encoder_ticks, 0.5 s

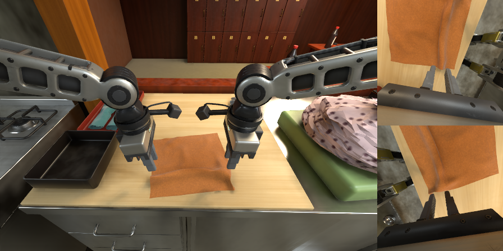R joints 115 33 -118 114 105 -68 -16, 386 -109 81, 0 3 -100, 100 -2 0, 24. L joints 116 34 -120 115 107 -61 -15, 380 94 81, 0 -13 -99, -100 -5 1, 24. Torso joints 474. Base. Head 0 40. Camera 125 0 415, 77 0 -64, 0 -100 0
3354,2423,702,3343,3241,1277,1868,24,3367,2431,685,3361,3262,1349,1879,24,474,0,0,2048,2048,2502

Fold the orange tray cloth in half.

3316,2356,670,3383,3172,1330,1908,24,3339,2280,658,3379,3197,1367,2087,24,473,0,0,2048,2048,2503
